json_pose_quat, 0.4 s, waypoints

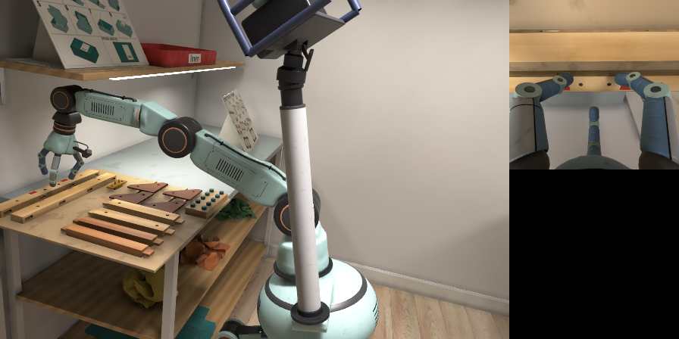R 716 40 67, 21 0 -98, 52 85 11, 70, tips 0 -43 146, 38 21 146, -37 21 146. Base. Camera -137 1018 534, 22 -93 -31, -96 -27 12
{"arm": {"position": [0.716, 0.040, 0.067], "rotation": [0.100, 0.273, 0.956, 0.028], "gripper": 0.070, "thumb": [0.000, -0.043, 0.146], "index": [0.038, 0.021, 0.146], "middle": [-0.037, 0.021, 0.146]}, "base": [0.000, 0.000, 0.000]}

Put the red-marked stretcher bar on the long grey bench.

{"arm": {"position": [0.722, 0.042, 0.026], "rotation": [0.092, 0.269, 0.958, 0.028], "gripper": 0.071, "index": [0.038, 0.022, 0.146], "middle": [-0.037, 0.022, 0.146]}}
